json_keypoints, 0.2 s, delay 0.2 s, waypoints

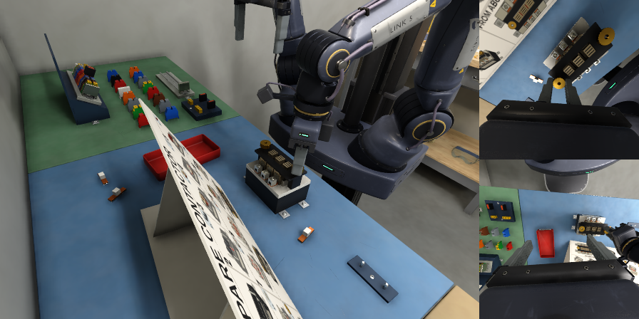R 363 -103 315, 0 0 -100, 0 100 0, 110. L 427 104 123, 0 0 -100, -88 -47 0, 24. Camera 834 342 479, -55 -56 -61, -74 67 5
{"right": {"points": [363.4, -103.1, 434.8, 363.1, -168.1, 314.9, 363.1, -38.1, 314.8]}, "left": {"points": [427.4, 103.7, 243.3, 408.1, 93.5, 123.3, 446.5, 114.0, 123.2]}}

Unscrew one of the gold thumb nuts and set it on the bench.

{"right": {"points": [371.1, -87.6, 407.8, 357.2, -130.5, 287.9, 384.0, -44.5, 287.8]}, "left": {"points": [432.0, 109.5, 262.1, 413.4, 101.9, 142.1, 450.3, 116.9, 142.1]}}
